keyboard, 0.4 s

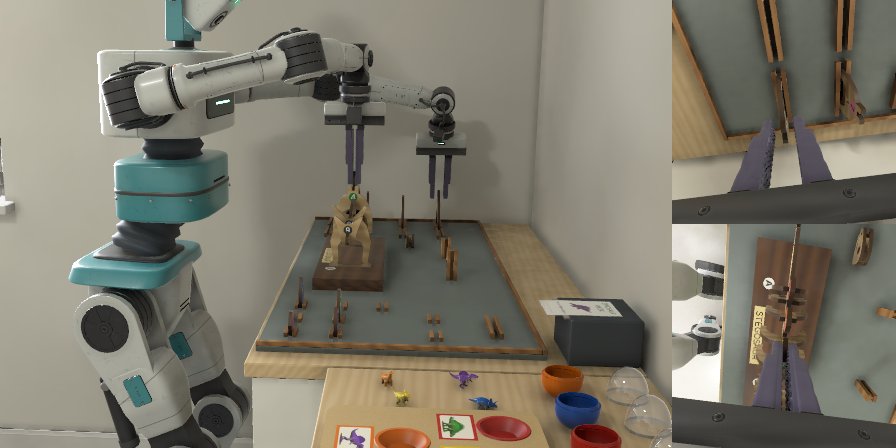R 42 266 1763, 0 100 0, 100 0 -7, 5. L 279 362 2148, 2 96 26, -100 1 7, 24. Base. Camera 466, 0 20 98, 100 -1 0

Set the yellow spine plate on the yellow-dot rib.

R> z20 L> x24
